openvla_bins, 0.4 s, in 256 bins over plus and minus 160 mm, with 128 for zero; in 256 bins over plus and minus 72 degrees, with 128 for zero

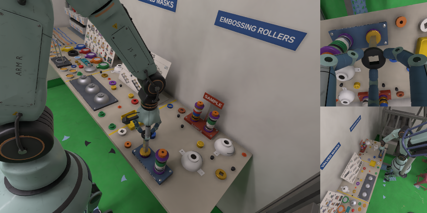R -55 109 653, -11 76 65, -7 -65 75, 39, tips 0 -28 146, 25 13 146, -23 13 146. Base. Camera 678, 11 -76 -65

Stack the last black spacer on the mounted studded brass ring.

126 141 138 128 128 127 43 128 128 128 128 128 128 128 128 128 128 128 128
